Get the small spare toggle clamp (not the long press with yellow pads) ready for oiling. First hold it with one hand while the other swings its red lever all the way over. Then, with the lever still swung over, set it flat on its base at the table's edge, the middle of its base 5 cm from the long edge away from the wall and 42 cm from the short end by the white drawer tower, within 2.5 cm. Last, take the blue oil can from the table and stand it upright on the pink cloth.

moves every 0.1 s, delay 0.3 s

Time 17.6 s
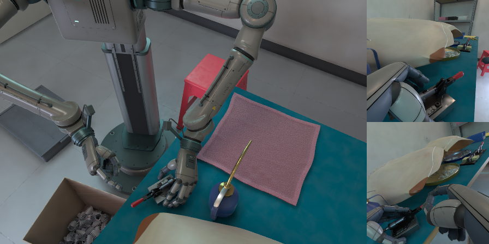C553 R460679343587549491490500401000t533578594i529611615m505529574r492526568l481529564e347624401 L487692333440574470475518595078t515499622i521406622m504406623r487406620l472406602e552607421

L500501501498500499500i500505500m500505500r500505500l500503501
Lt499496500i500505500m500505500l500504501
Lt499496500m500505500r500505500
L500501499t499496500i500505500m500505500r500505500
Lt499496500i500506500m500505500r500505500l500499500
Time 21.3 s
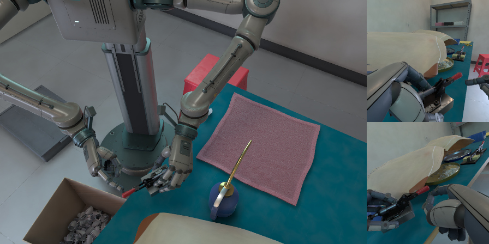C553 R461680342587549491490500401000t533578594i529611615m505529574r492526568l481529564e348625401 L484678334440574469477521595045t516487623i521433622m504420624r487427620l472432608e555608432

hold
R499499502
L499498500
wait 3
R505502499
R510504496
R513506494
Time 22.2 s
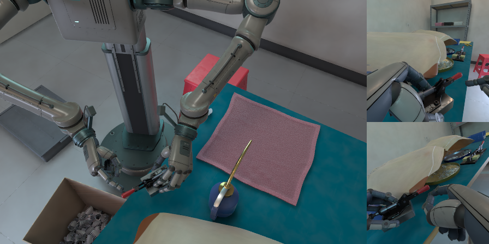C553 R461680343587549491490500401000t533578594i529611615m505529574r492526568l481529564e348625401 L483678334440574469477521595045t516487623i521433622m504420624r487427620l472432608e555608431

R515506493500499500500
R513499493
R510491493500499500500
R505483495500498501500 L500498501
R503477497500497502500
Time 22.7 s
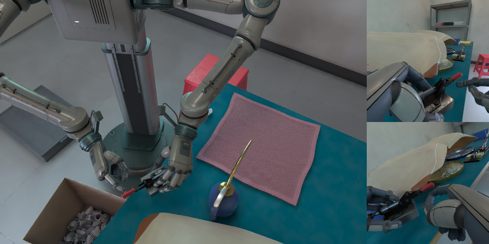C553 R467683340587549492491500400000t533578594i529611615m505529574r492526568l481529564e353627399 L483678334440574469477521595045t516487623i521433622m504420624r487427620l472432608e555608431

R505474500500496503500i502501499
R509475502500496503500i502502499
R513478505499496503500i503502499
R516481507499497503500i502500500
R518484509500497502500i502500500 Li499516496m501521494
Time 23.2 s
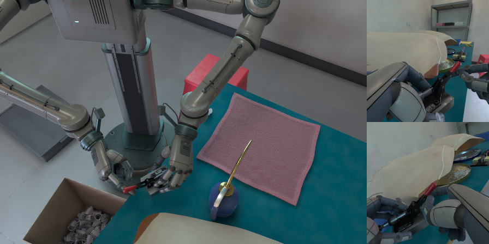C553 R470674338586551496495501400000t533578594i527609616m505529574r492526568l481529564e356617395 L484678334440574469477521595045t517487623i521433622m503420624r487427620l472432608e555608432

R520489512500496502500
R518495512500496503500
R517499511
R514501509499498501500i500499501
R511503508499498501500e509504498
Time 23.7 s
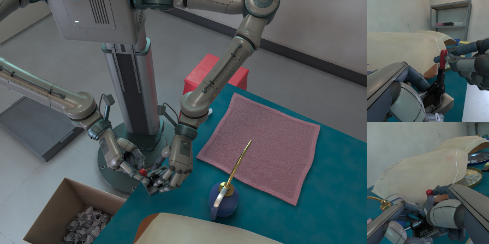C553 R479665342584555501501500400000t533578594i530611615m505529574r492526568l481529564e363605392 L483678334440574469477521595045t516487623i521433623m503420624r487427620l472432608e555608432

R508503506500499501500e506504499
R506502505i499499500
R503501503i499500500
hold
Ri499497501
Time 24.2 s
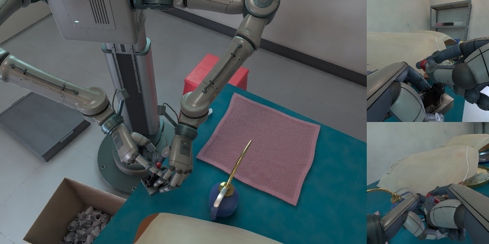C553 R486666346582557504505500400000t533578594i530611615m505529574r492526568l481529564e370605391 L483678334440574469477521595045t516487623i521433623m503420624r487427620l472432608e555608432

Ri499497501
R498499501
R491496501i500497502 L501499503
R482491500500501499500i500497502 L504501508500498499500
R472487499500502499500i500498501 L506502514500497499500
R465484498500502499500i500501499 L508503519500496500500
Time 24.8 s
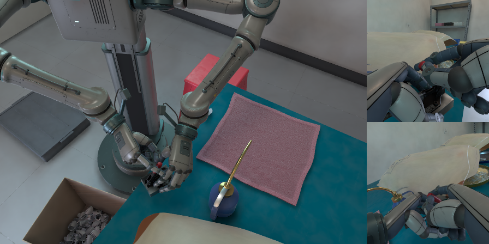C553 R487667347582557504505500400000t533578594i529611615m505529574r492526568l481529564e370605390 L483678334440574469477521595045t516487623i521433623m503420624r487427620l472432608e555608432

R461484497500501499500 L511506525500495500500
R457485496500501499500 L514509531500493500500
R456486495500501499500 L514511532500493500500
R456486495500501498500 L513514529500494500500
R456487495500501498500 L508515518500496499500
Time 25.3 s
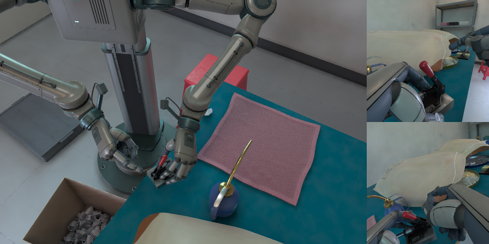C553 R471660345583556502502500400000t533578594i529610616m505529574r492526568l481529564e355599395 L488680342443574465471521593045t516487623i521433623m503420624r487427620l472432608e556618446

R456488495500501499500 L503516508
R461489495500501499500 L501512502500500500500
R466490495500501499500 L500509501
R473492497 L500505501
R479493498 L499504500t500469491i499512497m502516496r501506499
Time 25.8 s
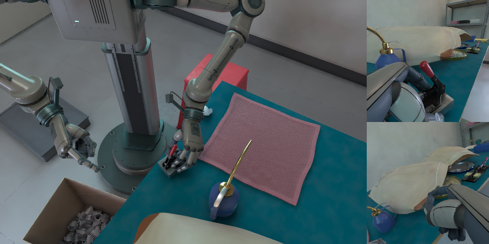C553 R447653342584554500499500400000t533578594i529610616m505529574r492526568l481529564e337595406 L493689354446574460463522590045t516487623i521433623m503420624r487427620l472432608e553627463

R488497499 Lt500489498i500504499m501506499r500502500
R496499499500501500500 Lt500501500i500499500m500499500r500499500l500499500
Lt500504500i500497500m500497500r500497500l500496500
R501500500500500500500 L500502501t500505499i500495500m500495499r500495500l500495500
Lt499512498i500478500m501485499r501488500l499482497
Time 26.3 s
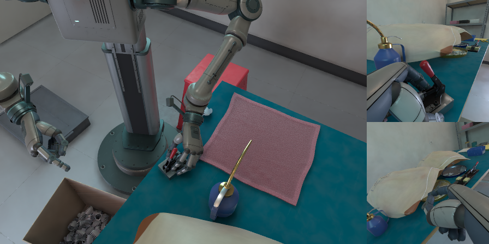C553 R434649341585553499499500400000t533578594i529610616m505529574r492526568l481529564e329592414 L493692354446574460463522590046t516487623i521433623m503420624r487426620l472432608e552629463

Lt499510499i500473499m501486499r500484500l500482496
Lt499504500i500474497m501494500r500488500l500485496
Lt498501500i500492499m500502500l501492498
R500500500 Lt497500500i500502501m500504500l500496499
Li500506501
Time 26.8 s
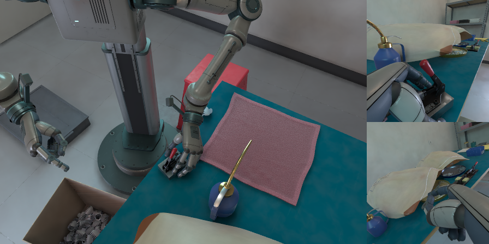C553 R434649341585553498498500400000t533578594i529610616m505529574r492526568l481529564e329592414 L493692354446574460463522590071t517497622i521414623m503407623r487415620l472417606e552629463

Lt496500500i500504501
hold
Lt496500499
Lt495500499
R500501499
